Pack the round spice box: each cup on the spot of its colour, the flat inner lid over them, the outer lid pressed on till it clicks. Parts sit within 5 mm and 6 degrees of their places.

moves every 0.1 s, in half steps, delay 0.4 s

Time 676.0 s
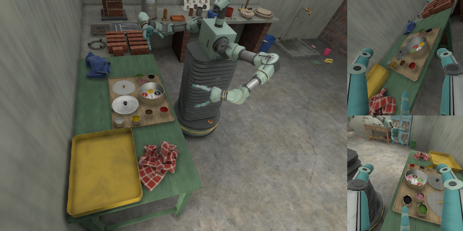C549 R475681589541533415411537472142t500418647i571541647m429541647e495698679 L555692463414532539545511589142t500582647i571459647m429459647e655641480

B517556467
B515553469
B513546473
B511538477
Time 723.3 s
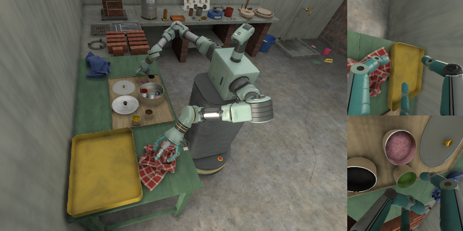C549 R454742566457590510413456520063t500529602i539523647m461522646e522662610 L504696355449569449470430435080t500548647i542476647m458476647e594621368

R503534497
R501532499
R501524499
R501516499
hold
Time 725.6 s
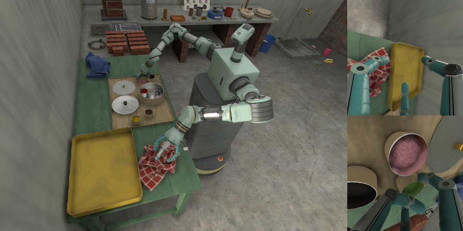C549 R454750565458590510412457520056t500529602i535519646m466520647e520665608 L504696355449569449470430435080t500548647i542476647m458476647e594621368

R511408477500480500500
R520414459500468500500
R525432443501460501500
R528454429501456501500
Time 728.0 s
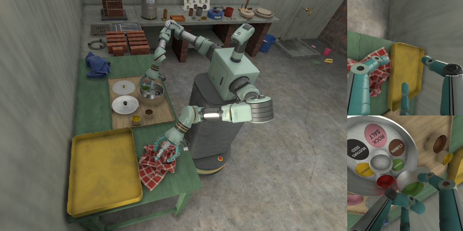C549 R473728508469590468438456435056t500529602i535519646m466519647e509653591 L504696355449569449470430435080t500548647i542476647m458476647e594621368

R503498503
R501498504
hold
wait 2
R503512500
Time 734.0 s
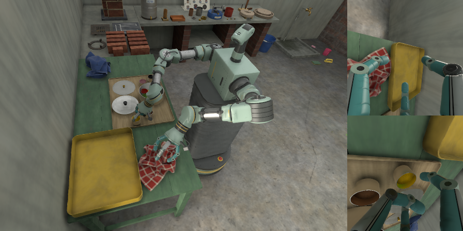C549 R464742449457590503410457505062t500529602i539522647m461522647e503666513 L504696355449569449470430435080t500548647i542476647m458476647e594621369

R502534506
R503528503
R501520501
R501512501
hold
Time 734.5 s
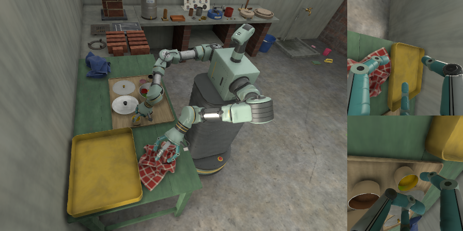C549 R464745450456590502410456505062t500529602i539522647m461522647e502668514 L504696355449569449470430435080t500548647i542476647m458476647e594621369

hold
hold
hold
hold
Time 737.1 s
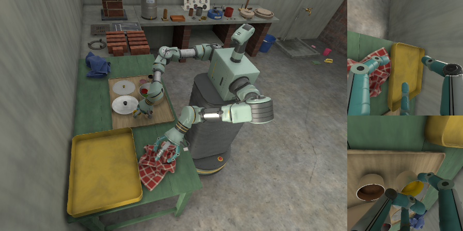C549 R465739456456590508412456517056t500529602i535519647m466519647e501664517 L504696355449569449470430435080t500548647i542476647m458476647e594621369

R517476592500544500500
R516478593500546500500
R516482593500544500500
R516488593501544499500
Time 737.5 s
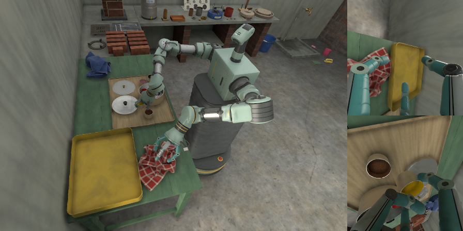C549 R468731471461590520420456541056t500529602i535519647m466519647e500655524 L504696355449569449470430435080t500548647i542476647m458476647e594621369

R516490593501544499500
R514492594501544499500
R514494594500544500500
R513498596500544500500
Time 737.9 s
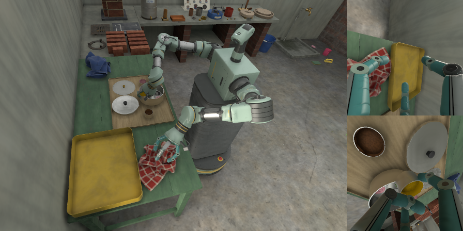C549 R471728486467590529434456561056t500529602i535519647m466519647e498652536 L504696355449569449470430435080t500548647i542476647m458476647e594621368

R513500596500544500500
R513502587500536500500
R514504576500524500500
R511504555e505512541
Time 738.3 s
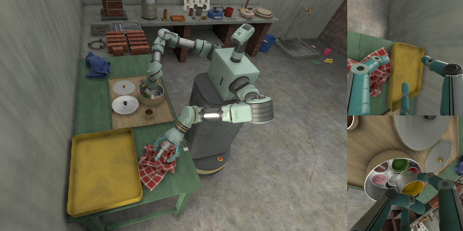C549 R474727504477590537454456577056t500529602i535519647m466519647e498651548 L504696355449569449470430435080t500548647i542476647m458476647e594621368

R506504534503504500500
R505502514
hold
hold
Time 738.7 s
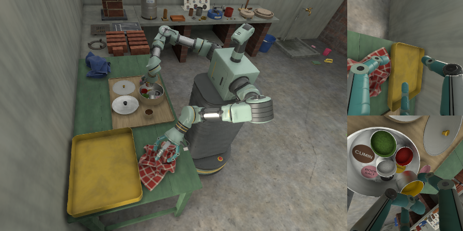C549 R476728521486590541473456586056t500529602i535519647m466519647e499651561 L504696355449569449470430435080t500548647i542476647m458476647e594621368

hold
hold
R501514504497502500500
R500530506
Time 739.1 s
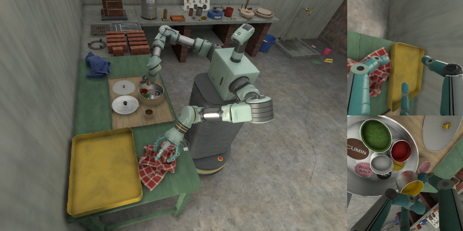C549 R477729525487590543474455586056t500529602i535519647m466519647e500652565 L504696355449569449470430435080t500548647i542476647m458476647e594621368

R501542507
R500544506
R501552504
R501556501
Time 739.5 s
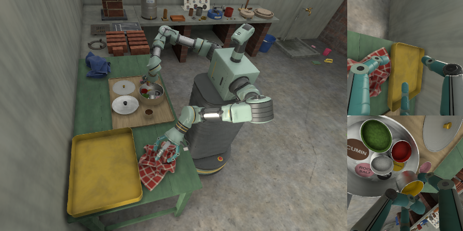C549 R477730525488590542475456586056t500529602i535519647m466519647e499653565 L504696355449569449470430435080t500548647i542476647m458476647e594621368

R501554501
R501544501
R501530501
R503518500
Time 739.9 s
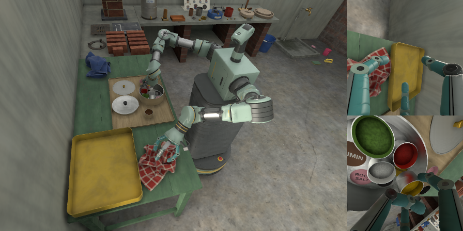C549 R477740526488590542475456586056t500529602i535519647m466519647e499659565 L504696355449569449470430435080t500548647i542476647m458476647e594621368

R501508501
R501502501
hold
hold
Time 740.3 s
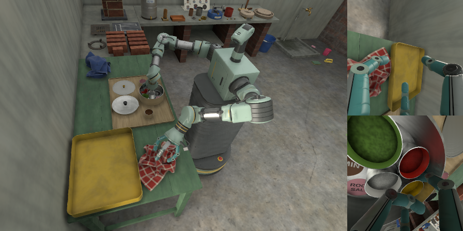C549 R477748526488590542475456586056t500529602i535519647m466519647e498665564 L504696355449569449470430435080t500548647i542476647m458476647e594621368

hold
Ri505503500m492505500
Ri508505500m487507499
Ri510506500m485509499
Ri504502500m495503500
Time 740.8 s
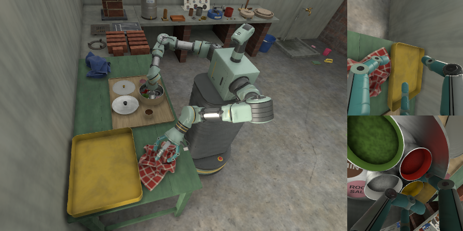C549 R477749526488590542475456586056t500529602i535519647m466519647e498666564 L504696355449569449470430435080t500548647i542476647m458476647e594621368

Ri498499500m500501500
Ri494497499m507497500
Rm511495500
Ri498499500m509496500
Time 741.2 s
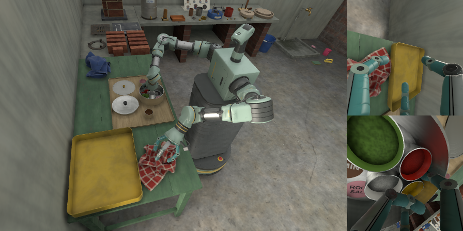C549 R477749526488590542475456586065t500529602i540522647m459523647e498666564 L504696355449569449470430435080t500548647i542476647m458476647e594621368

Rm502499500
Ri501501500m497501500
Ri501501500
hold
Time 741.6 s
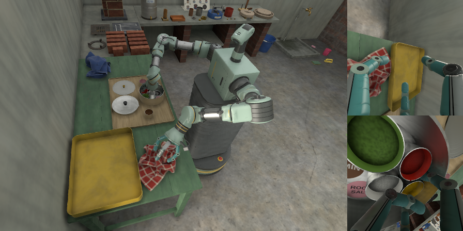C549 R477749526488590542475456586064t500529602i539522646m459523646e498666564 L504696355449569449470430435080t500548647i542476647m458476647e594621368

hold
R501480501m499501500
R501460501
R501432501
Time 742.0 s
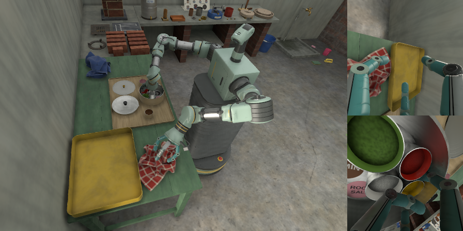C549 R477749526488590542475456586062t500529602i538522646m462522646e498666564 L504696355449569449470430435080t500548647i542476647m458476647e594621368

R504418504
R501430523
R501456547500504500500
R498490582500510500500e517502565
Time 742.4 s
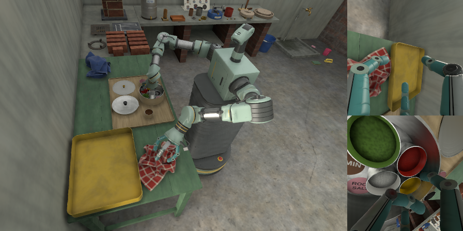C549 R477745526488590542475456586062t500529602i539522646m461522646e498664564 L504696355449569449470430435080t500548647i542476647m458476647e594621368

R496512605500516500500
R496530619500520500500
R497534615500520500500
R498532598501514499500
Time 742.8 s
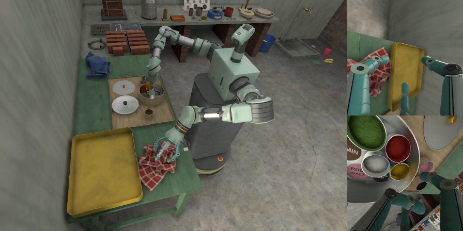C549 R477734531488590542476456587063t500529602i539522646m461522646e500655569 L504696355449569449470430435080t500548647i542476647m458476647e594621368

R500524575501508499500
R500514551
R500504530
R501500513
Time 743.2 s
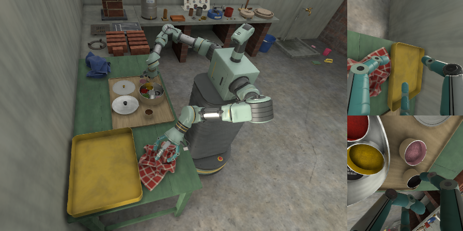C549 R476739552493590543487457589063t500529602i539522646m461522646e505659585 L504696355449569449470430435080t500548647i542476647m458476647e594621368

hold
hold
hold
R503510500499502501500
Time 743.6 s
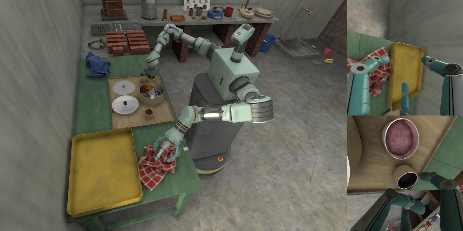C549 R476742561495590543489456589063t500529602i539522646m461522646e509661593 L504696355449569449470430435080t500548647i542476647m458476647e594621368

R501524499
R500532500
R500532500
R503524500
R503518500
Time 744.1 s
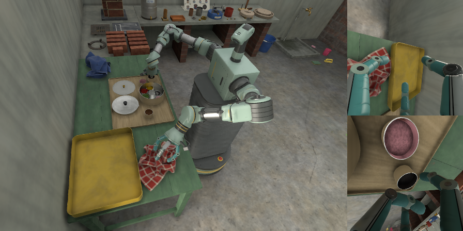C549 R476743561495590543489456589063t500529602i539522646m461522646e509661593 L504696355449569449470430435080t500548647i542476647m458476647e594621368

hold
hold
hold
hold
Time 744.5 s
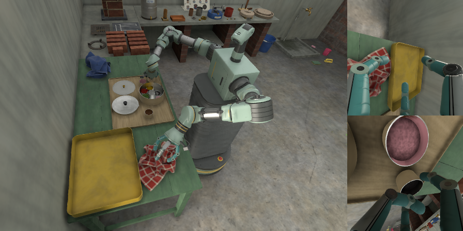C549 R476749561495590543490457590063t500529602i539522646m461522646e508665592 L504696355449569449470430435080t500548647i542476647m458476647e594621368

hold
Ri496498500m505497500
hold
Ri496498500
hold
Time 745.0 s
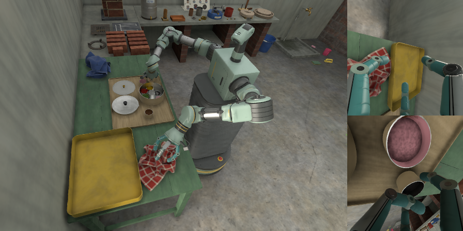C549 R475750561495590543490457590063t500529602i539522646m461522646e508666592 L504696355449569449470430435080t500548647i542476647m458476647e594621368

Ri497499500m502499500
Ri496498500m503499500
Ri494498500m504498500
Ri494497500m505498500
Ri494498499m506498499
Rm507499499
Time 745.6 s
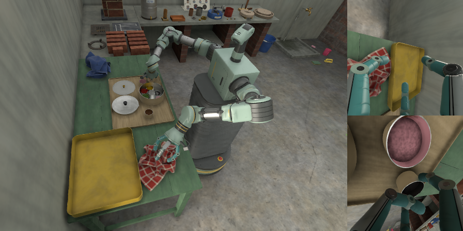C549 R475750561495590543490457590057t500529602i535520647m465520647e508666592 L504696355449569449470430435080t500548647i542476647m458476647e594621368

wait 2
R501482499500502500500
R502464496500504500500
R502442487501516501500
R506430476500530500500
R508430464500538500500
R510438457500542500500
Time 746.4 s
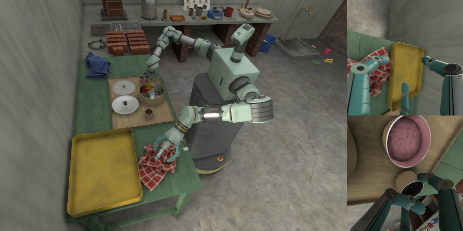C549 R476749561495590543490457590056t500529602i534519647m465519647e508665592 L504696355449569449470430435080t500548647i542476647m458476647e594621368

R513450448501542499500
R515458444501542499500
R518466442500540500500
R518472439500540500500
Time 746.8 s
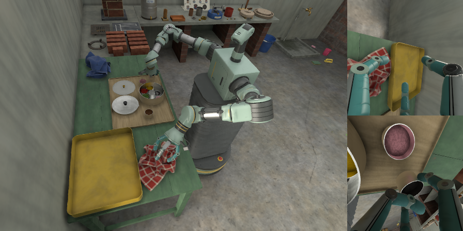C549 R476738557502590543504457590056t500529602i534519647m465519647e507659589 L504696355449569449470430435080t500548647i542476647m458476647e594621368

R521478439500542500500
R519484437500542500500
R522490438500542500500
R522496438500540500500
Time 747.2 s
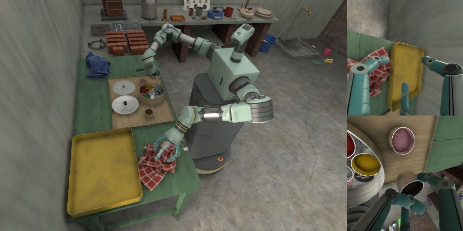C549 R479730547514590542529456585056t500529602i534519647m465519647e504656581 L504696355449569449470430435080t500548647i542476647m458476647e594621368

R522500440500532500500
R520504447500520500500e488526462
R517506461500510500500e492524473
R513506478
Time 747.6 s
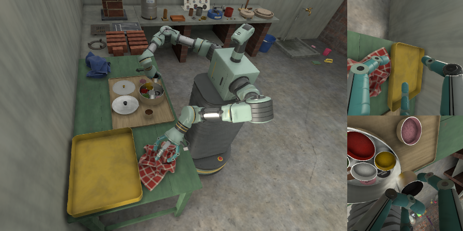C549 R483727534525590537551456574056t500529602i534519647m465519647e501658574 L504696355449569449470430435080t500548647i542476647m458476647e594621368

R506502492
hold
hold
hold
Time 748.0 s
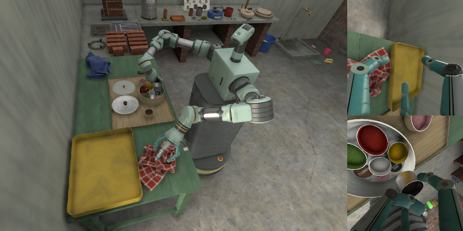C549 R486728524530590533562456565056t500529602i534519647m465519647e499662567 L504696355449569449470430435080t500548647i542476647m458476647e594621368

hold
R501512501497500500500
R503528503
R505542506
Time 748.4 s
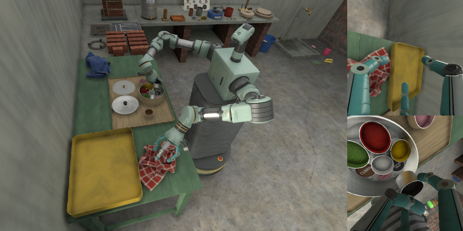C549 R487729523530590532562456565056t500529602i534519647m465519647e499663567 L504696355449569449470430435080t500548647i542476647m458476647e594621368

R507546507
R507552505
R504556502
R503554500
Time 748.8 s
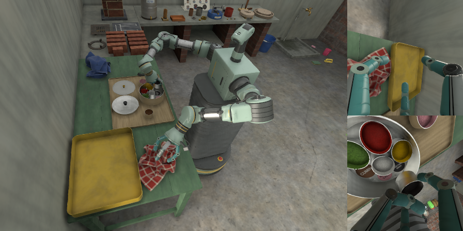C549 R487731523530590531562456565056t500529602i534519647m465519647e499665567 L504696355449569449470430435080t500548647i542476647m458476647e594621368

R501544501
R501530501
R501518501
R501508501
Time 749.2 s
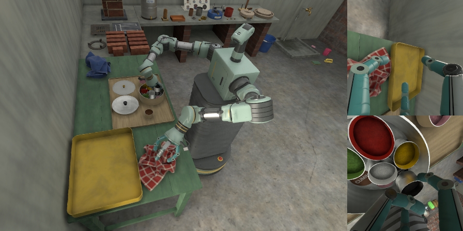C549 R488741523531590531562456565056t500529602i534519647m465519647e499671567 L504696355449569449470430435080t500548647i542476647m458476647e594621368

hold
hold
hold
Ri506504500m496502500
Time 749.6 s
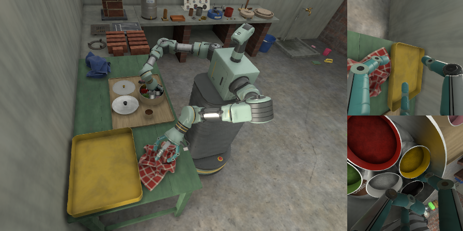C549 R487748523531590531562456565056t500529602i534519647m465519647e499676566 L504696355449569449470430435080t500548647i542476647m458476647e594621368

Ri510506500m493504500
Ri514508499m491505500
Ri506503500m496503500
Ri499500500m501500500
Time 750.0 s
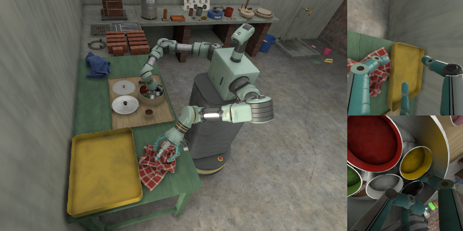C549 R487749523530590531562456565056t500529602i534519647m465519647e499676566 L504696355449569449470430435080t500548647i542476647m458476647e594621368

Ri494498500m504498500
R503498503i490497499
Ri495498500m502499500
Ri499500500
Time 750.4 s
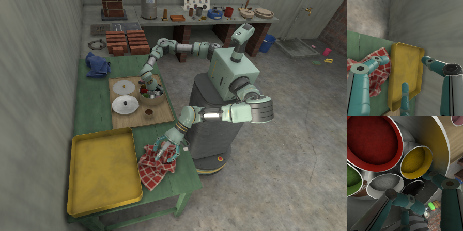C549 R487749523530590531562456565067t500529602i543523647m459523647e499676566 L504696355449569449470430435080t500548647i542476647m458476647e594621368

Ri502501500m499501499
Ri502501500
Ri502501500m499501500
hold
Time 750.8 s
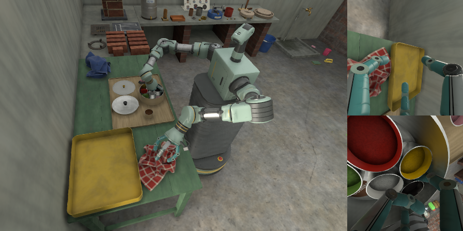C549 R488749523530590531562456565061t500529602i537521647m462522647e499676566 L504696355449569449470430435080t500548647i542476647m458476647e594621368

R501490501
R501474501500498500500
R497448505500492500500
R491418508500480500500
R476410518500470500500
R457424533500464500500
R438460547500464500500
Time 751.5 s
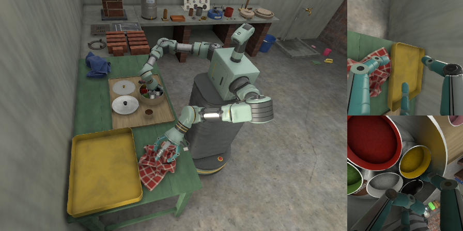C549 R488748523530590531562456565063t500529602i539523647m461523647e499675566 L504696355449569449470430435080t500548647i542476647m458476647e594621368

R423496558501462501500
R418524562501460501500
R421542562501460501500
R432546553500466500500
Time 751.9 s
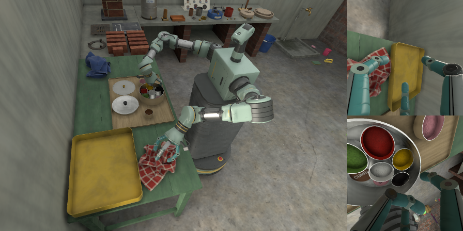C549 R484734525526590535552457573063t500529602i539523647m461523647e499662567 L504696355449569449470430435080t500548647i542476647m458476647e594621368

R445540543501478501500
R461526532501488501500
R476514521
R488504511499498501500
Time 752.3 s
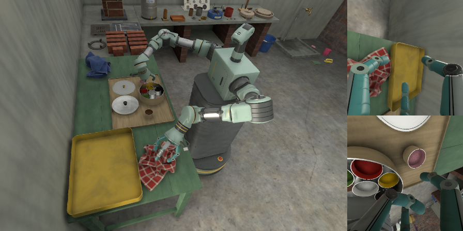C549 R469734536516590541532456584063t500529602i539523647m461523647e499660568 L504696355449569449470430435080t500548647i542476647m458476647e594621368

hold
hold
R503498500
hold
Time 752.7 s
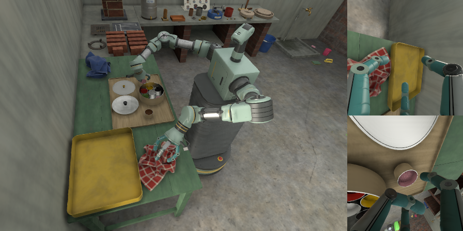C549 R459741544510590543521456587063t500529602i539523647m461523647e499664567 L504696355449569449470430435080t500548647i542476647m458476647e594621368

R501500501
R501510501
R501524499
R501532499
R503532500
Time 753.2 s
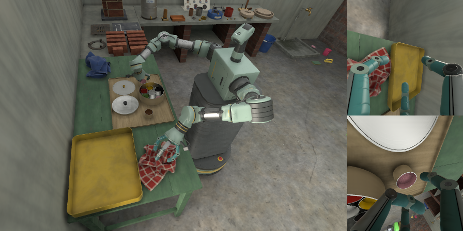C549 R458742544510590543520456588063t500529602i539523647m461523647e499664567 L504696355449569449470430435080t500548647i542476647m458476647e594621368

R503524503
R503518503
R501508501
hold
